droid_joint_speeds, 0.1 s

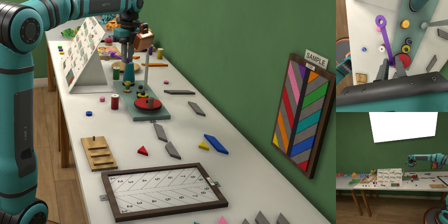R joints -24 -2 95 0 87 108, 586 237 201, 0 0 -100, 99 12 0, 19. Base. Camera -262 -1081 690, 58 71 -41, 80 -60 8

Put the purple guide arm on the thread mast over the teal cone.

[0.00, 0.42, -0.63, 0.03, 0.19, -0.45, 1.00, 0.000, 0.000, 0.00]
